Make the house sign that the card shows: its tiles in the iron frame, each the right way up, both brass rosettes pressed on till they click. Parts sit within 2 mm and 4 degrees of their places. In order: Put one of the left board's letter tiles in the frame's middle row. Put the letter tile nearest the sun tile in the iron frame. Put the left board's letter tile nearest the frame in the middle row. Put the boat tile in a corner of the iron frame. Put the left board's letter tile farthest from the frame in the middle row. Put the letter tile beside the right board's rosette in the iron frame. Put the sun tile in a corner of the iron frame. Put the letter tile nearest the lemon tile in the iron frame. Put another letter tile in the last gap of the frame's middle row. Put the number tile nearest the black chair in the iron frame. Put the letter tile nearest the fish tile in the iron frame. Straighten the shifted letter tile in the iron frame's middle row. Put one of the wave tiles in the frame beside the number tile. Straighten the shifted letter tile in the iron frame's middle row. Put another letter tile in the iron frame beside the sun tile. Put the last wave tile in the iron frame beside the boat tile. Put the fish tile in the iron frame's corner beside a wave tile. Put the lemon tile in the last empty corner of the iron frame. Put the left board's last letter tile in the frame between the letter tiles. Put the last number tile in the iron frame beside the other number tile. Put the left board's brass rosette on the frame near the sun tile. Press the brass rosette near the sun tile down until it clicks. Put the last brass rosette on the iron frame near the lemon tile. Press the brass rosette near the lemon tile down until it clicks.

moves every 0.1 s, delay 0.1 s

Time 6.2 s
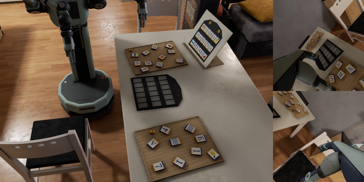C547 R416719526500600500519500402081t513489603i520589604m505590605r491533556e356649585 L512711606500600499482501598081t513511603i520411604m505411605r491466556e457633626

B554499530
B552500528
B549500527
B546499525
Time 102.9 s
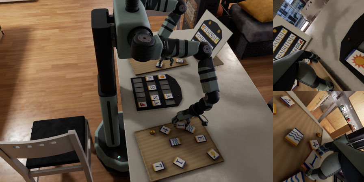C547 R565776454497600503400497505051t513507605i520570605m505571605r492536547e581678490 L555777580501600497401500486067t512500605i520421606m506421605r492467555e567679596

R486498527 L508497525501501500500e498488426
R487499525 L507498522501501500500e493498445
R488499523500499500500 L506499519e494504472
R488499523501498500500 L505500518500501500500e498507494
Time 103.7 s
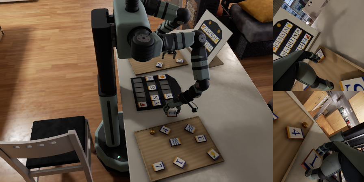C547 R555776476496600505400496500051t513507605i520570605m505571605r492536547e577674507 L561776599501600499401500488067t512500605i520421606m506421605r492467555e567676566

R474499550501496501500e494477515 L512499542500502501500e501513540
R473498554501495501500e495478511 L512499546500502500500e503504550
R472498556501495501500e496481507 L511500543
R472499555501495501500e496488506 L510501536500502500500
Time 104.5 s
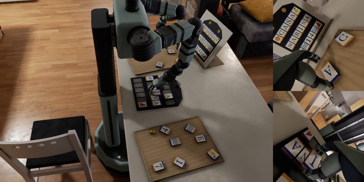C547 R535777517492599507401493487051t513507605i520570605m505571605r492536547e573662516 L571778628500600500400499492067t512500605i520421606m506421605r492467555e567684590

R491507514e500510500 L500500502
R495505507e501508498
R497504502e502505497 L499499499
Re503503495
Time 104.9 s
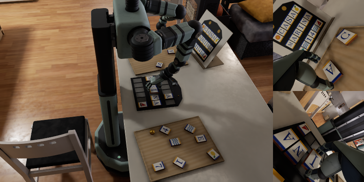C547 R532779523491599507401492485051t513507605i520570605m505571605r492536547e573666516 L571778629500600500400500492067t512500605i520421606m506421605r492467555e566684592

hold
hold
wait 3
R499500498 L499498498
R500500497
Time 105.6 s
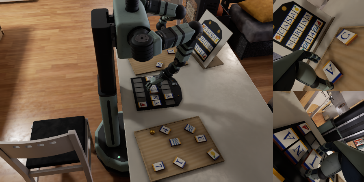C547 R532780523491599507401492485051t513507605i520570605m505571605r492536547e573666515 L571778629500600500400500492067t512500605i520421606m506421605r492467555e566684592

hold
hold
hold
R499503500501500499500e502505496
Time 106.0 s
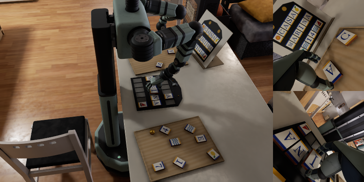C547 R532780522491599507401492485051t513507605i520570605m505571605r492536547e573666515 L571778629500600500400500492067t512500605i520421606m506421605r492467555e566684591

R499507501502500499500e504509492
R499508500502500500500e504510492
R500506499e502509495
R499505499e502508495
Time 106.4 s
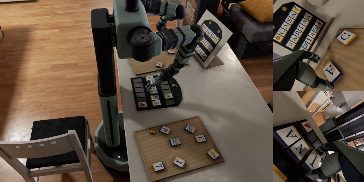C547 R532783523492599509401493485051t513507605i520570605m505571605r492536547e575669512 L571778629500600500400500492067t512500605i520421606m506421605r492467555e566684591

R499503500e503506493 L499499499
R500502498e503505493
R502501497e503504493
R502501498498500497500e501501498
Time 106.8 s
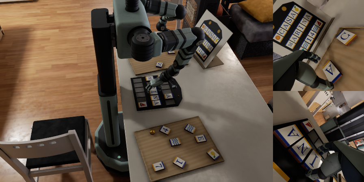C547 R533784523492599509401493485051t513507605i520570605m505571605r492536547e576671510 L571778629500600500400500492067t512500605i520421606m506421605r492467555e566684591

R499502500496500495500e498500504
R498502500495500494500e497500506
R498501500495500495500
R499500500497500497500
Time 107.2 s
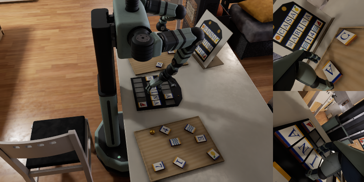C547 R533785523498600504401498485051t513507605i520570605m505570605r492536547e575672510 L571778629500600500400500492067t512500605i520421606m506421605r492467555e566684591

Re500500500
R499500499500500499500
hold
hold
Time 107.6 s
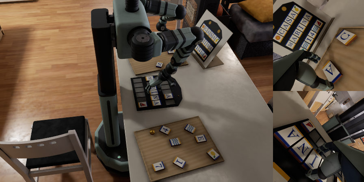C547 R533785523500600502401500485051t513507605i520570605m505570605r492536547e575672511 L571778629500600500400500492067t512500605i520421606m506421605r492467555e566684591

Rt501511499i499494500m500495499 L498506498
Rt500504500i500498500m500498500 L497514496500501500500
Rt500499500i500501500m500501500 L497515496
L498512498m500502500
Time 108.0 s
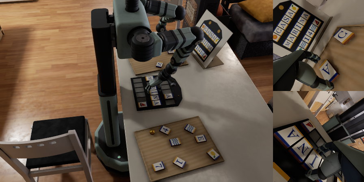C547 R533785523500600502401500485052t513506605i520571605m505571605r492536547e575672512 L570782628500600500400500493067t512500605i520421606m506421605r492467555e566686591

R500494499e504497493 L499508499t500501500i500499500m500501500
R500488498e507492488 L499504500t500496500i500501500m500503500
R501484494500501500500t500498500i500503500m500503500e507487488 Lt500501500i501500500m500501500
R501483487500502500500t500494500i500508500m500508500r500499502e507484487 Lt500497500i500504500m500505500
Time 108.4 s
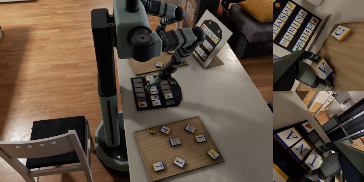C547 R533782522500600502401500485055t513504605i520572605m505572605r492536547e576670509 L570785628500600500400500493064t512499605i520421606m506423605r492467555e565688592

R504485477500504500500t500493500r500499504e510486479 Lt500495500i500507500m500505500
R507489465500506500500t500496500r500500505 Lt500491500i500510500m500505500
R510494451500508500500t500499500i500501500m500501500r500499505 Lt500492500i500504500m500505500
R513498440500510500500t500501500r500499504 Lt500503500i500499500
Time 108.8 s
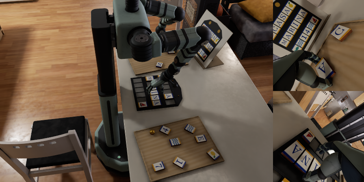C547 R535776511500600502400500492069t513498605i520579605m505579605r492535551e580664501 L570785628500600500400500493054t512494605i520428606m506428605r492467555e565688592

R514500435500511500500r500499503 Lt500498500i500501500m500502500
R513500436500511500500r500500502e505495453 L499498499t501491500i500505500m499504500r500500498
R512501435499512500500e502494478 L499493499t501484499i499507500m499505499
R512501436499511501500e500502502 L499487499t501486499r500500497
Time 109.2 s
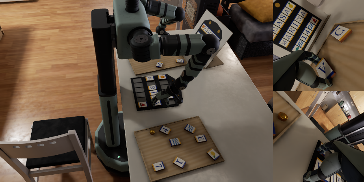C547 R541776485500600502400500508068t513499605i520579605m505579605r492534555e584661480 L570785628499600500400499493052t513494605i520429606m505429605r492467554e565688592

R515499436500511500500e501510505 L497483497500503499500t500486499i499507500m500508499
R515499437500511500500e500516491 L495483492500508500500t500487499i500508499r500500498
R515500436500511500500e500517473 L491486484500516500500r500500498e499502506
R514500436500511500500e498513458 L488489478500522500500r500500498e498493522
